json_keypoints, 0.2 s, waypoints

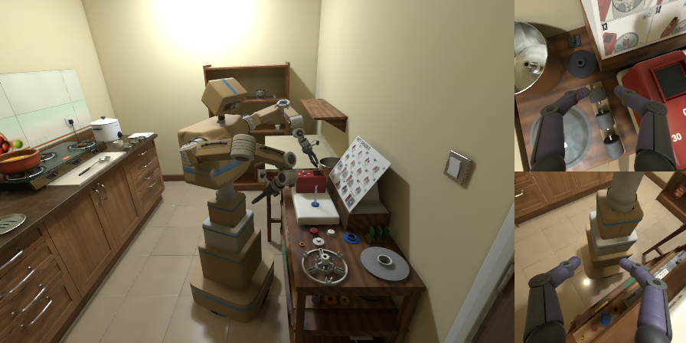R 302 -161 188, -68 19 -71, 24 97 3, 59, tips 0 -38 146, 0 38 147. L 479 367 182, 54 5 -84, 11 -99 1, 37, tips 0 30 146, 0 -24 145. Base. Camera 732 -1087 822, -38 82 -43, 91 41 -4
{"right": {"points": [383.2, -184.0, 273.8, 292.5, -200.1, 187.2, 311.3, -122.9, 189.6], "thumb": [0.0, -38.4, 146.3], "index": [0.0, 37.7, 146.7]}, "left": {"points": [415.0, 360.5, 282.9, 482.5, 338.2, 182.1, 476.4, 395.2, 181.7], "thumb": [0.0, 29.8, 145.5], "index": [0.0, -24.0, 145.1]}, "base": [0.0, 0.0, 0.000]}

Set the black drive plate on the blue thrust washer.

{"right": {"points": [370.8, -177.0, 290.9, 296.6, -224.3, 200.0, 287.4, -144.8, 201.3], "thumb": [0.0, -39.1, 146.3], "index": [0.0, 37.9, 146.7]}, "left": {"points": [445.7, 394.3, 236.3, 521.6, 368.6, 140.7, 513.8, 436.1, 140.5], "thumb": [0.0, 32.3, 146.1], "index": [0.0, -31.9, 146.3]}}
